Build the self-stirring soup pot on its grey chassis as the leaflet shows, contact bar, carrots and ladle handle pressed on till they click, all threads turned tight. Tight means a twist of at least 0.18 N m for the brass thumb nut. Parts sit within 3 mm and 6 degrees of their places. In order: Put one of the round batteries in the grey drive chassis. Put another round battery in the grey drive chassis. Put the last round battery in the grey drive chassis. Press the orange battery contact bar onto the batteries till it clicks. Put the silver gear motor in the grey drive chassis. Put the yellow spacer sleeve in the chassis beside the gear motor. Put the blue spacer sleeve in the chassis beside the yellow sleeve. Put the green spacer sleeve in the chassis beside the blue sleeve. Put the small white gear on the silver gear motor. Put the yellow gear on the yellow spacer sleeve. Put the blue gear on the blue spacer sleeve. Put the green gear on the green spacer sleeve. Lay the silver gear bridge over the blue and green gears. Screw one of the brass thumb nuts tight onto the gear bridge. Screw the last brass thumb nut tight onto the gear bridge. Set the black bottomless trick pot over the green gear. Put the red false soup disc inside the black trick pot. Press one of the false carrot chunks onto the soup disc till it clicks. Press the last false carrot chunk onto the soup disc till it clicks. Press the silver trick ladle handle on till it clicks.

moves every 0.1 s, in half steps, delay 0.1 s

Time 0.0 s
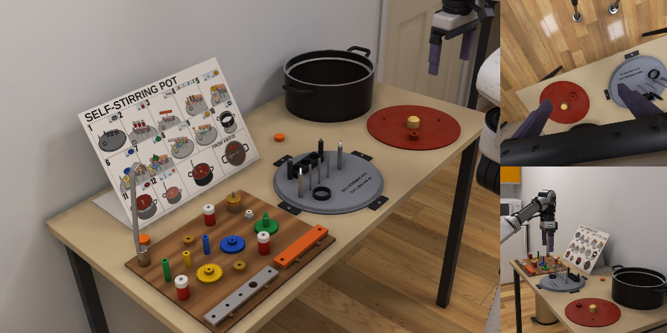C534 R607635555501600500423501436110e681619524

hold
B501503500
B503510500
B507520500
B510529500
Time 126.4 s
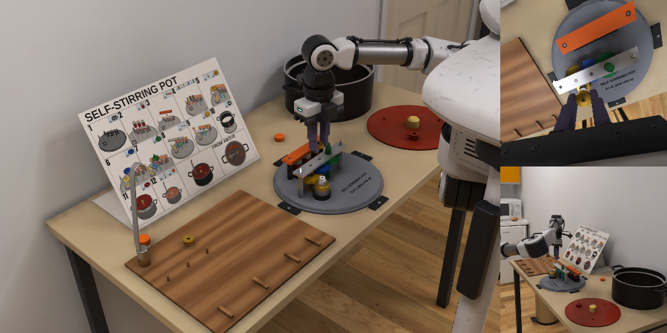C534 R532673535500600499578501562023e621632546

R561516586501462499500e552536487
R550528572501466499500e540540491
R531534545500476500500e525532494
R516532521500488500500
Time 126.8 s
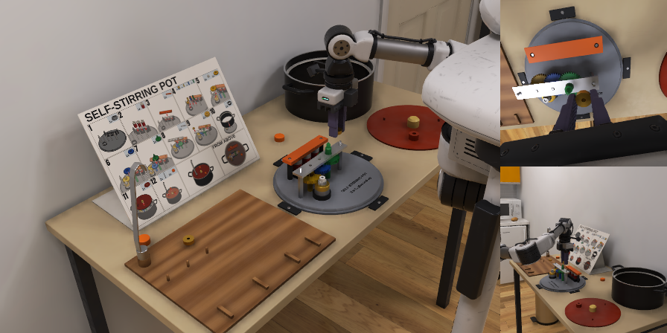C534 R544676553500600500558500581023e632637543

R504520507
hold
hold
hold
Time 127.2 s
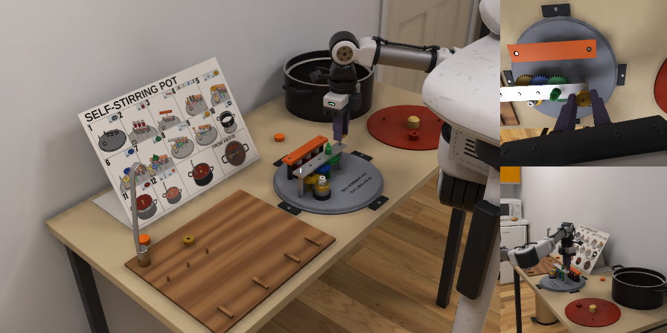C534 R546680556500600500554500584023e634640543

R499506499
R500512497
R501516499
R500516500
R500516500
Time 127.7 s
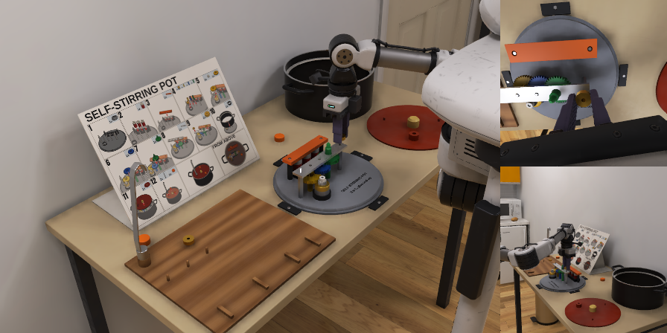C534 R546682556500600500554500584023e634641543

R500514500
R500508500
hold
hold
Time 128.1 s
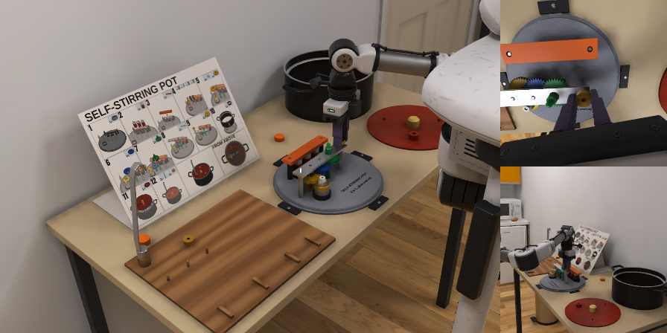C534 R546685556500600500554500584023e635643543

R500502500500542500500e503488497
R500502500500586500500
R500502500500610500500e503476494
R500502500500610500500
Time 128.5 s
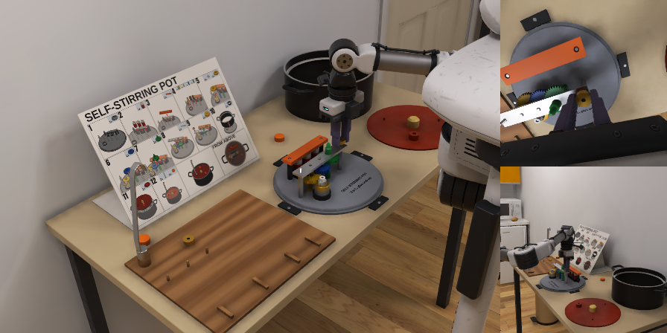C534 R546685556500600500582500558023e635641543

R500502500500610500500e501470493
R500502500499610499500
R500502500499612499500e501468493
R500502500500612500500
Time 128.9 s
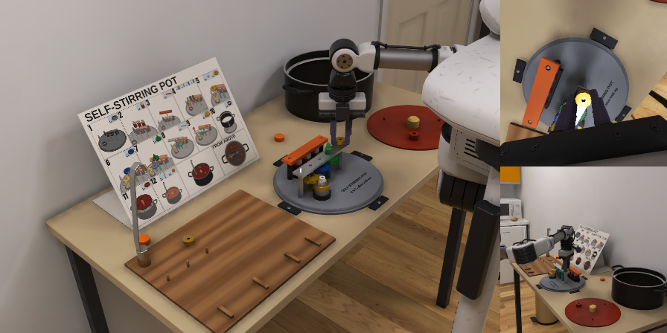C534 R546685556500600500599500483023e636636541

R500502500500610500500e501468490
R500502500499610499500
R500502500499610499500e499464490
R500502500500610500500
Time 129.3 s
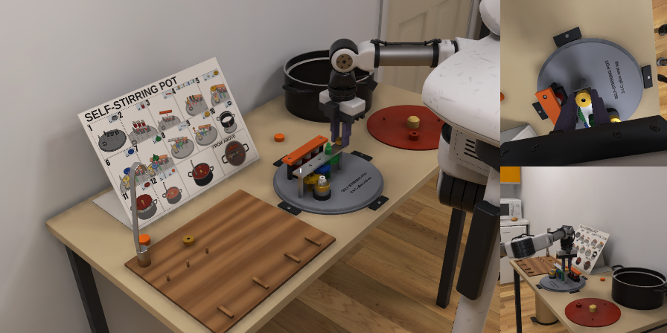C534 R546685556500600500557500418023e636630540

R500502500500610500500
R500502500497612500500e499496499
R500502500497612500500
R500502500500610500500e499504501
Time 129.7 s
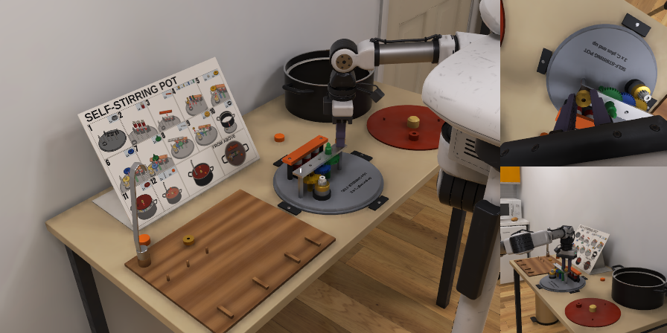C534 R546685556500600500482500402023e636625538

R501502499500610500500e501506501
R501500499499610499500
R501500499499612499500e497504503
R501500499499612501500
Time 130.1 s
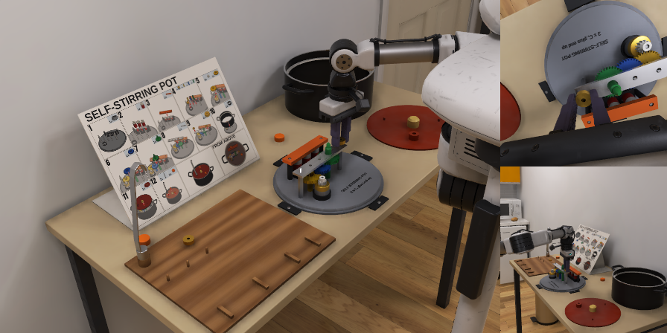C534 R546685556500600501418500443023e636624538

R500500500499610501500
R501500499499610499500e497504503
R500500500499610499500
R500500500499610501500e501506501
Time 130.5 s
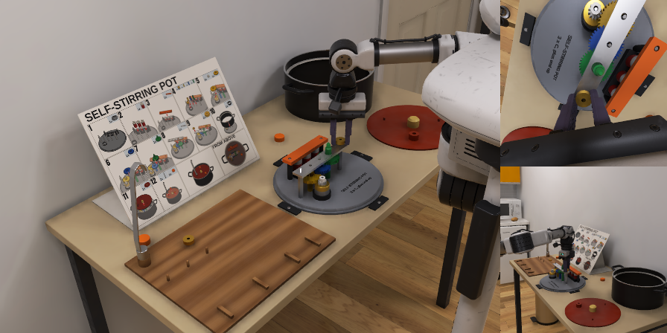C534 R546685556500600501402500518023e635624538

R500500500500610500500e500500500
R500500500500612500500
R499500499500612500500
R500500500500604500500e496470490
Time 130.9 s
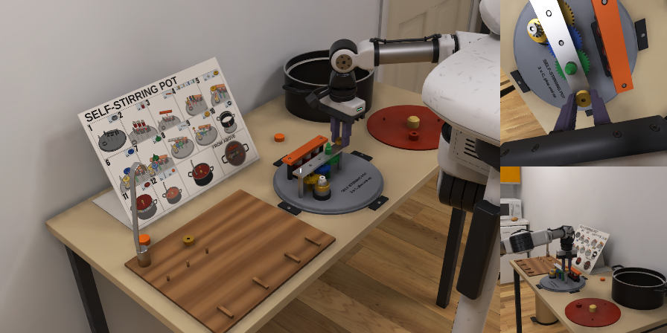C534 R546685556500600500444500583023e635624538

R500500500500566500500
R500500500500526500500
hold
hold
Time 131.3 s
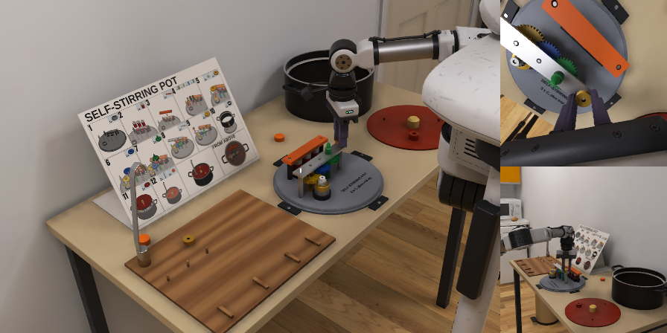C534 R546685556500600500480500598023e635620537

R500500500500500500510
hold
hold
hold
R500500500500492500500
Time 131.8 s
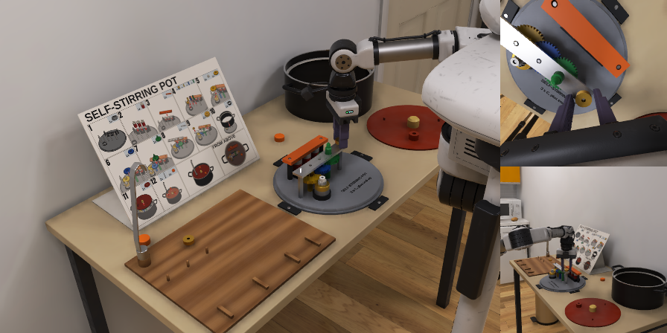C534 R546685556500600500480500598033e635620537

R500500500500454500500e501514504
R500500500500412500500
R499500499500388500500e504536513
R500502500500382500500
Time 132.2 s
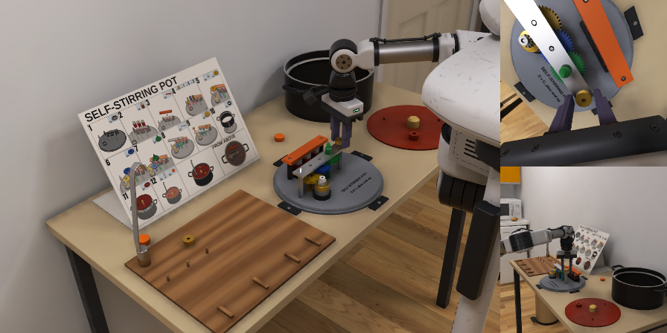C534 R546685556500600500442500582033e635623537

R500500500500382500500e500534511
R500502500500382500500
R500500500500382500500e500532508
R500500500500382500500
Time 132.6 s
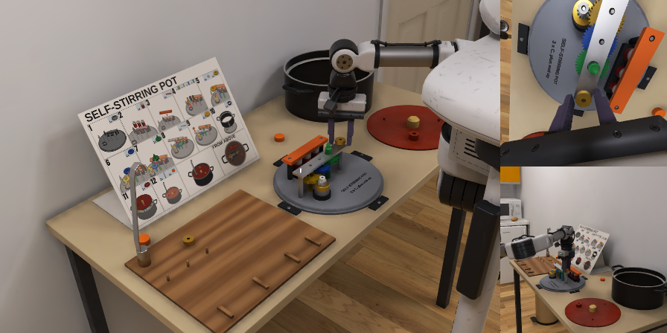C534 R546685556500600500401500511033e636631540

R500500500500384500500e497530508
R500500500500384500500
R500502500501382501500e497524506
R500502500501382501500
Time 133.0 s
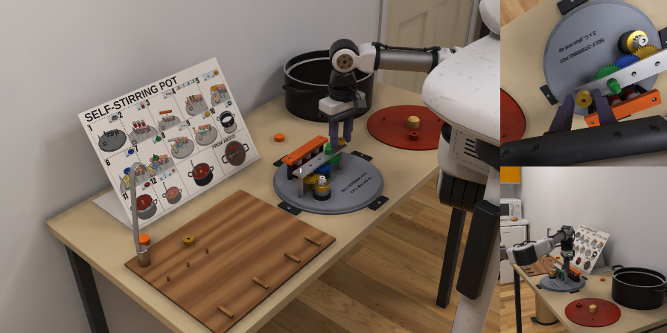C534 R546685556500600500425500434033e636637542

R500500500501382499500
R500500500501382499500e497524506
R500500500500382500500e500498500
R501500499500384500500e500484497
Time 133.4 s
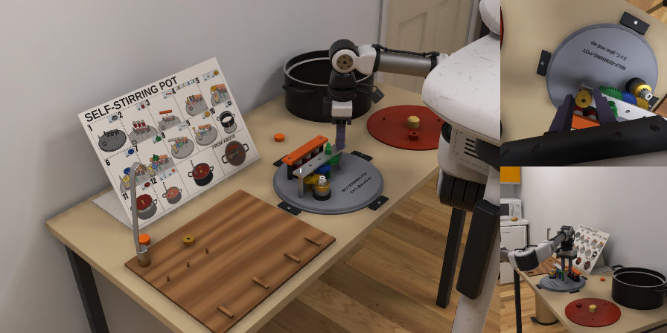C534 R546685556500600500499500400033e635643543

R500500500500384500500e500498500
R500500500501382501500e497516503
R500500500501382501500e503492497
R500500500500382500500e499486499
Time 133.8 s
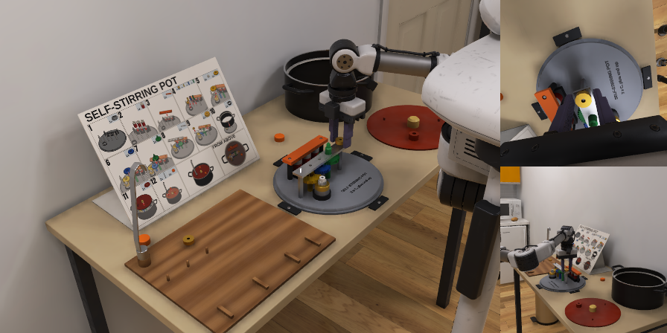C534 R546685556500600500573500432033e635643543

R500500500500382500500e500498500
R500500500500382500500e497510503
R500500500501384501500e499492499
R500498500501382501500e501494499
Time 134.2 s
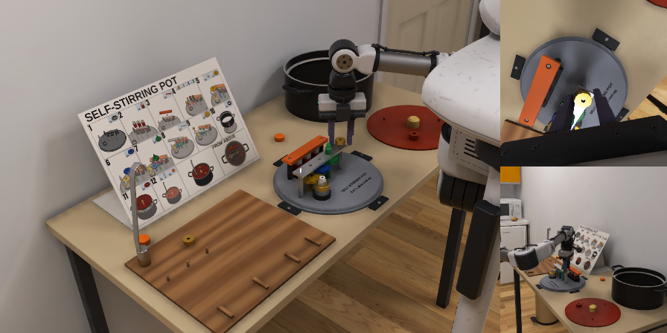C534 R546685556500600499600500509033e635642543

R500500500501382501500
R500502500500390500500e496518504
R500502500500430500500
R500498500500472500500
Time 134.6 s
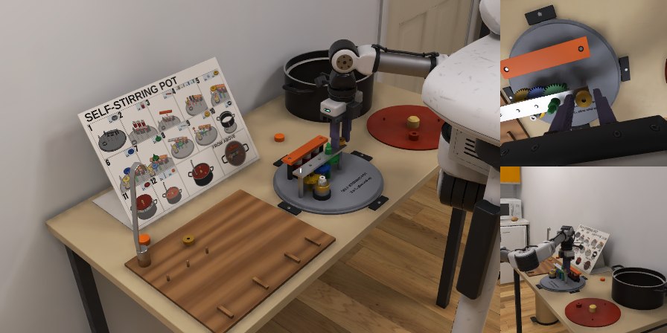C534 R546685556500600500564500577033e635643543

hold
R500500500500500500481
hold
hold
hold
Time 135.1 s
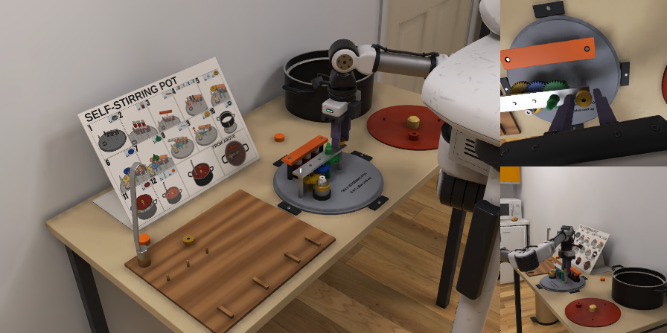C534 R546685556500600500560500580033e635644543

hold
hold
R500500500500508500500
R500500500500546500500
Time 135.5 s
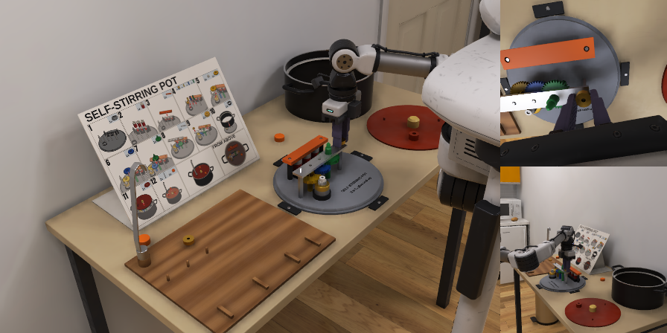C534 R546685556500600500560500580023e635644543

R500500500500588500500e504482496
R500500500500612500500
R500500500500618500500e503474494
R500500500499618499500e503472494
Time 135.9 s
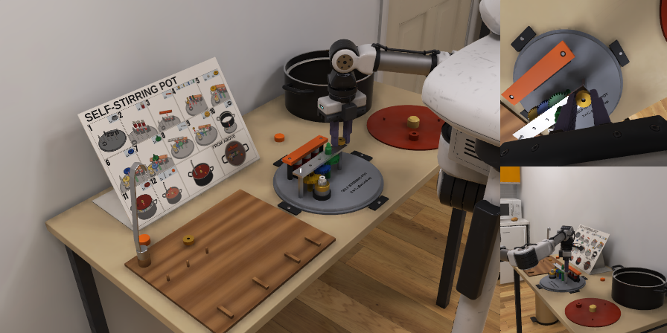C534 R546685556500600500595500530023e635641542

R500500500499618499500e501466493
R500500500500618500500
R500500500500618500500e503468492
R500500500499618499500
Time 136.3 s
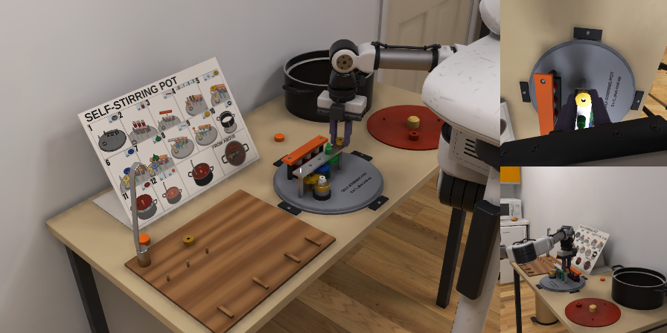C534 R546685556500600500586500449023e636635541

R500500500500618500500e501466490
R500500500500616500500e500464489
R500500500497616500500e499460487
R500498500499618501500
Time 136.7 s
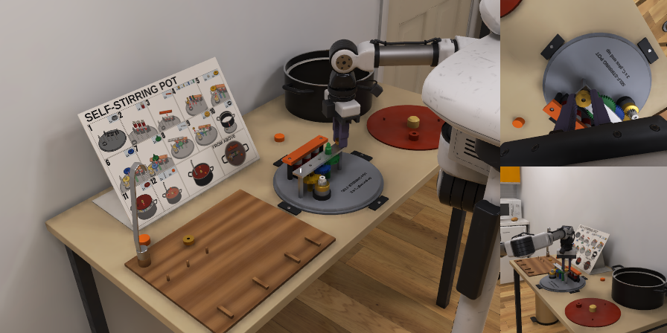C534 R546685556500600500521500402023e636628539

R501498499500618500500e500492497
R501498499499618499500
R501498499497618500500e499504501
R501498499500618500500e499504501
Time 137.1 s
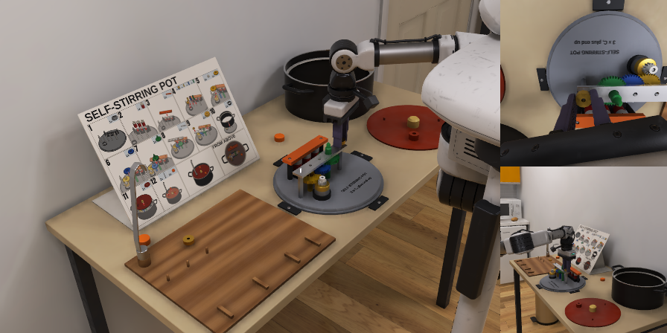C534 R546685556500600500450500414023e636624538

R501498499500618500500
R501498499497618500500e499502501
R501498499497618500500
R500498497499616501500e501506501
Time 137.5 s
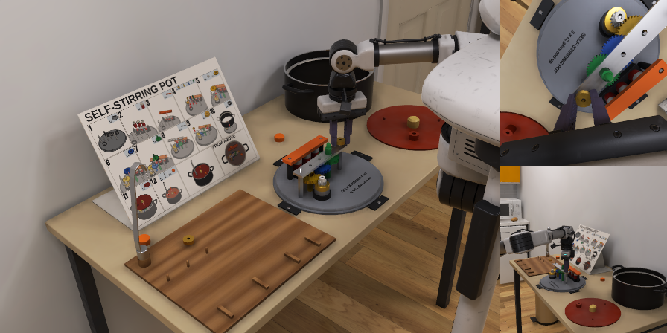C534 R546685556500600500400500490023e635624538

R500498497500616500500e500506503
R499498499500618500500
R499498499500618500500e499502501
R500498500499618501500
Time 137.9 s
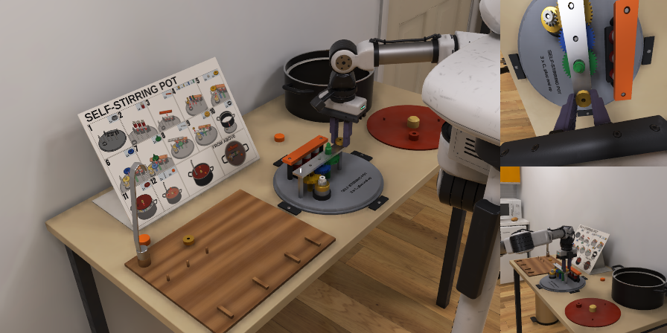C534 R546685556500600501426500567023e635624538

R500498500499610501500
R499498499500572500500
hold
hold
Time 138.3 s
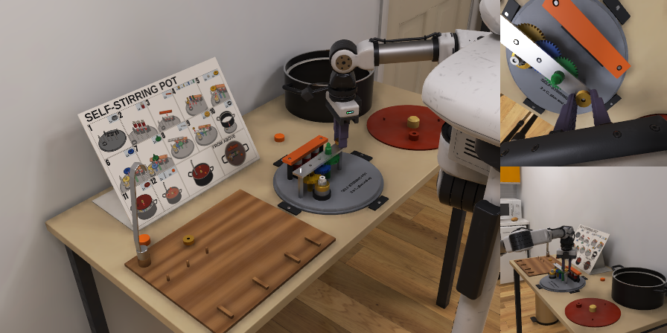C534 R546685556500600500480500598023e635622537

hold
R500498500500500500510
hold
hold
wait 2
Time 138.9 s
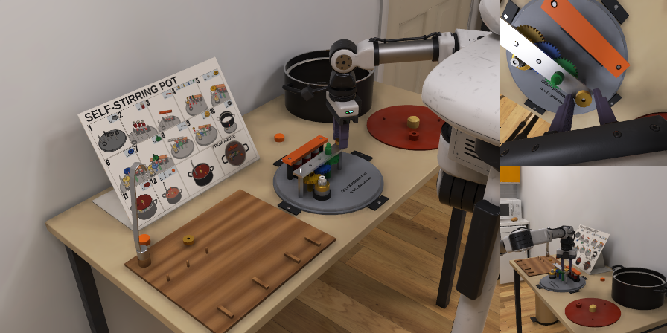C534 R546685556500600500480500598033e635622537

hold
R500500500500474500500
R500500500500430500500
R500500500500396500500e504532510
R500500500500384500500
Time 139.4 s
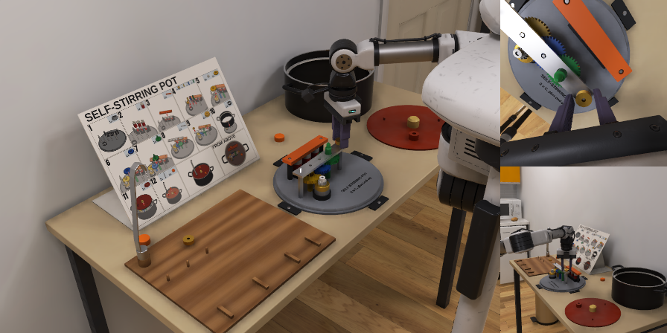C534 R546685556500600500459500591033e635624538

R500500500500382500500
R500502500500382500500e501534510
R500502500500384500500
R500500500500384500500e499526507
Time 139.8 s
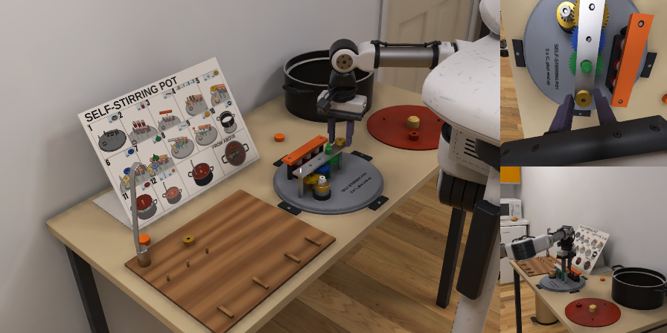C534 R546685556500600500405500532033e636632540

R500500500500382500500
R500500500501382501500
R500500500501382501500e497526506
R499500499500382500500
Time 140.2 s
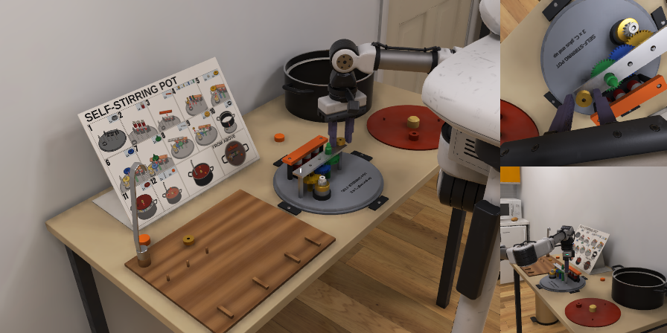C534 R546685556500600500413500451033e636639542

R500500500501382499500e494520506
R500502500500384500500e501508501
R500500500500384500500e503486497
R500500500501382501500
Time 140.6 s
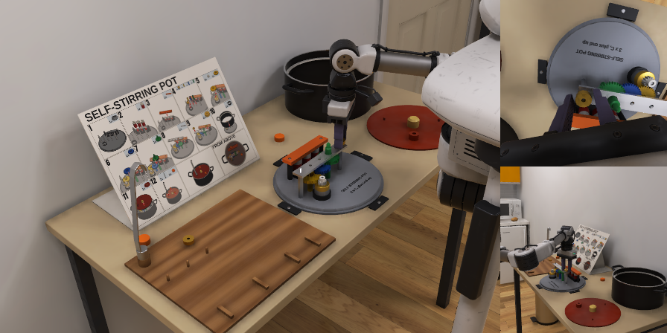C534 R546685556500600500478500402033e635642543

R500500500501382501500e497514503
R500500500500382500500e499504501
R500498500501382499500e503482497
R500500500501382501500e501494499
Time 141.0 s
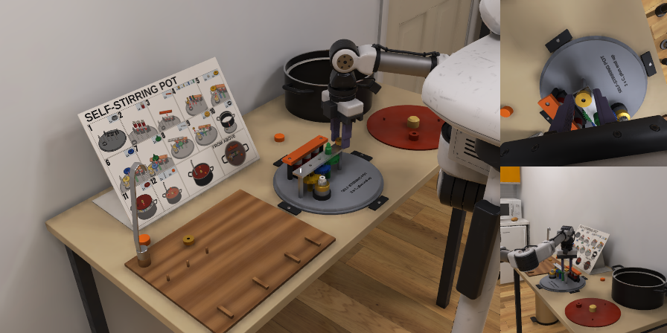C534 R546685556500600499558500418033e635643543

R500500500501384501500
R500502500500384500500e500498500
R500500500500382500500e500482497
R500498500500382500500
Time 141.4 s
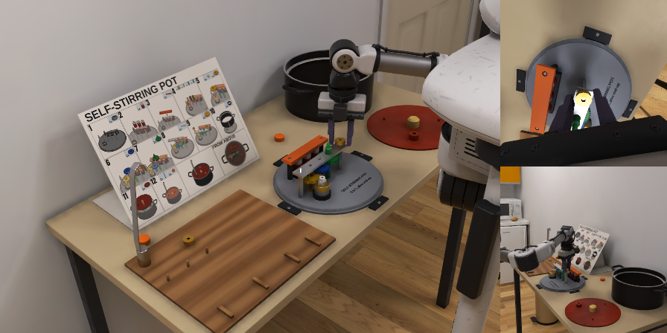C534 R546685556500600500599500488033e635642543

R500500500501382501500e500520503
R500502500501382501500e501496499
R500500500500408500500e504480496
R501498499500452500500
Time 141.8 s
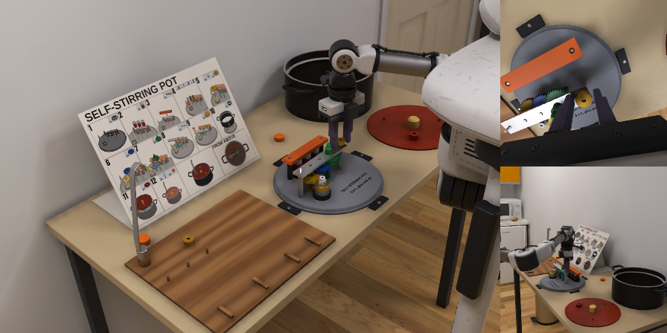C534 R546685556500600500575500566033e635642543

hold
hold
R500500500500500500481
hold
hold
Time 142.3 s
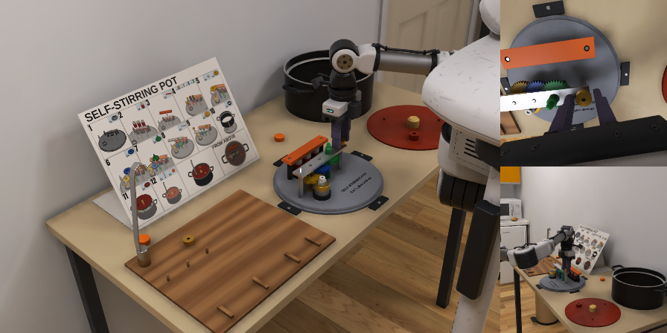C534 R546685555500600500560500580033e635641542

hold
hold
hold
R500500500500526500500
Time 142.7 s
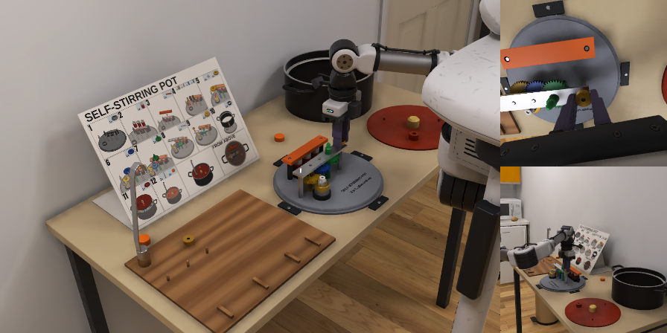C534 R546685556500600500560500580023e635641542

R500500500500570500500e501480496
R500500500500604500500
R500500500500616500500e503466492
R500500500499618499500
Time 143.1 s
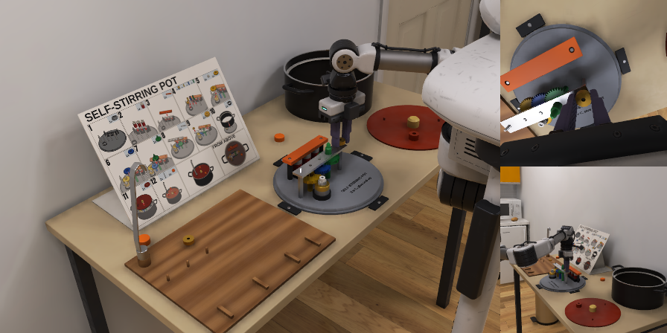C534 R546685556500600500587500549023e636638542

R500500500499618499500e500466492
R500500500500618500500
R500500500500616500500e499464490
R501498501499616499500
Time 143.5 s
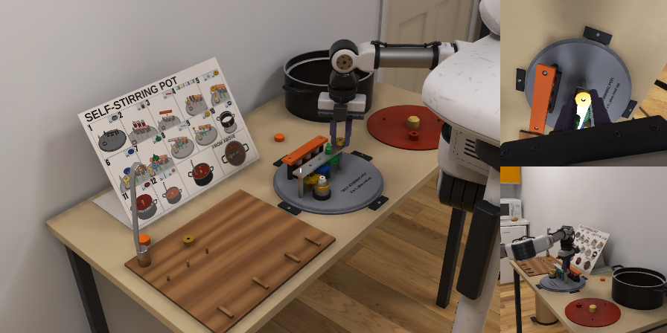C534 R546685555500600500595500468023e636631540

R501498501499618499500e497460489
R501498501499618499500e500474492
R500498500499618499500e499494499
R500498500499618499500
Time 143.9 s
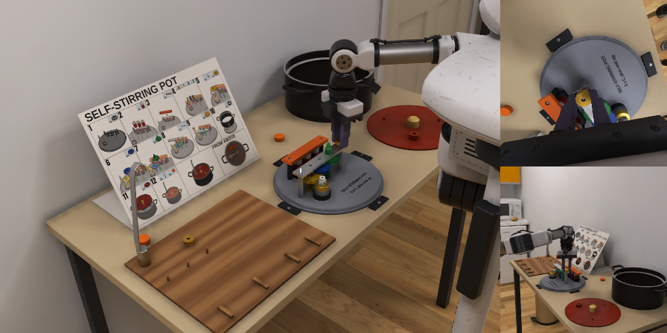C534 R546685556499600500540500408023e636625538

R501498499499618499500e500500500
R501498499499618499500
R501498499499618499500e501502501
R501498499499618501500e504508501
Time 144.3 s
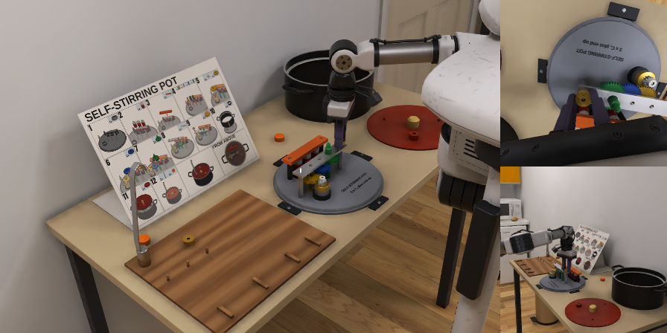C534 R546685556500600500459500409023e635624538

R501498499499618501500
R501498499497616500500e500502500
R501498499497616500500
R500498497497618500500e501504501
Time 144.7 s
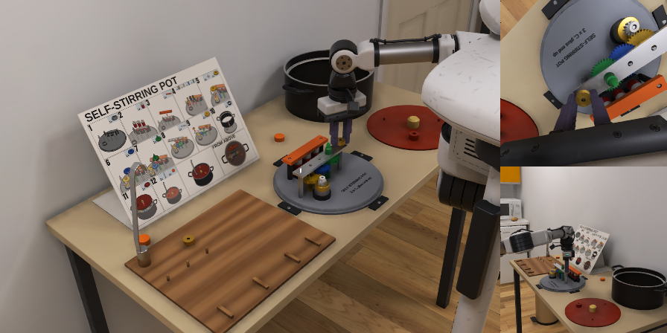C534 R546685556500600501405500469023e635624538

R500498497500618500500e500506503
R500498497500618500500
R500498497499618501500e500502500
R500498497499618501500e500502500
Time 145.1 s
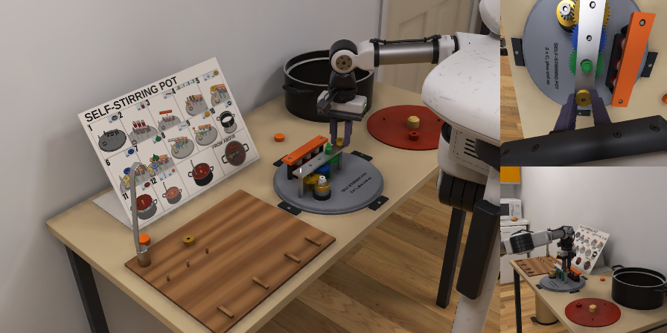C534 R546685556500600501414500550023e635624538

R499498499499616501500
R499498499499592501500
R499498499500548500500
R499498499500514500500
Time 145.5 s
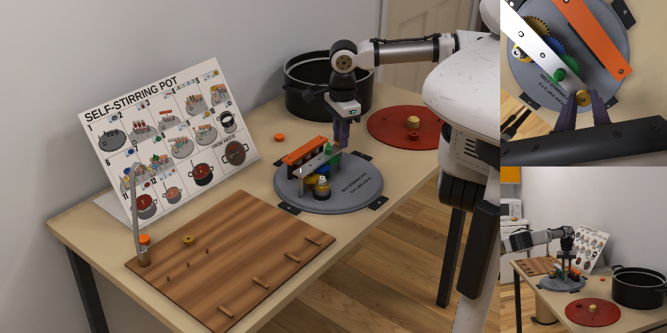C534 R547685556500600500474500596023e635622537

hold
hold
R499498499500500500510
hold
hold
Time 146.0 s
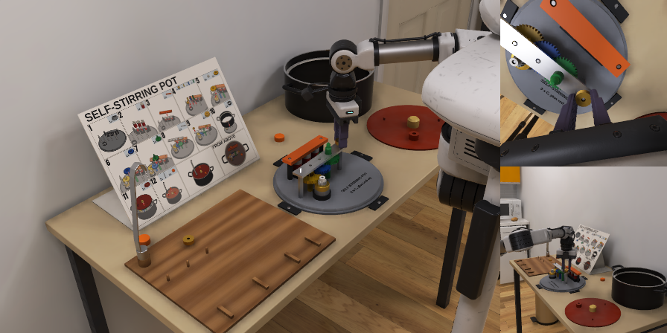C534 R547685556500600500480500598023e635622537

hold
hold
hold
R500500500500474500500
R500500500500430500500e504522507
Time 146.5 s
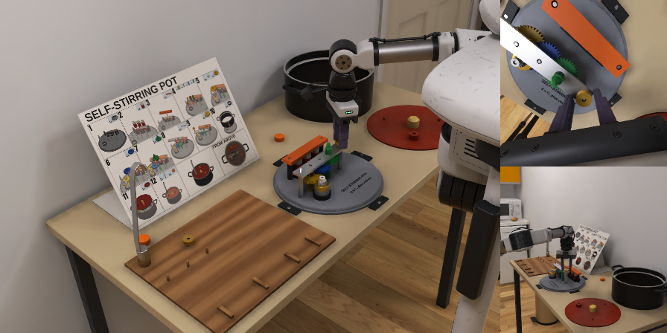C534 R546685556500600500480500598033e635622537

R500500500500396500500
R500500500500384500500e503536511
R500500500500382500500
R501500501500382500500e500530508
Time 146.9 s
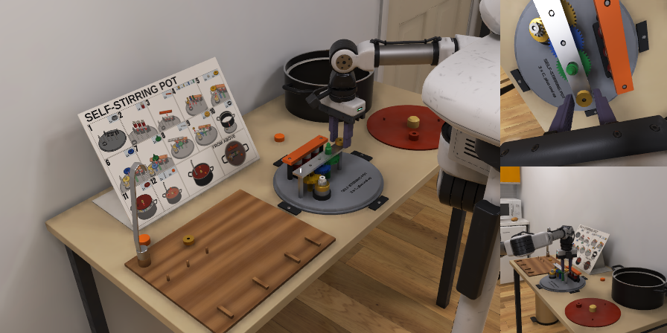C534 R546685555500600500426500568033e636628539

R500500500500382500500
R500500500500384500500
R500502500500384500500e501530507
R500502500500382500500
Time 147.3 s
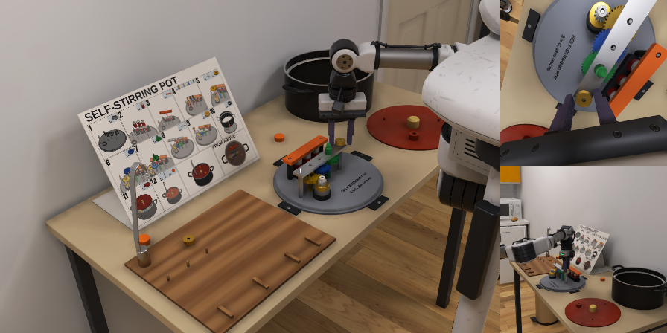C534 R546685556500600500400500491033e636635541

R500500500503382500500e497524506
R500500500501382501500
R500500500500382500500e497526506
R500500500500382500500e492518506
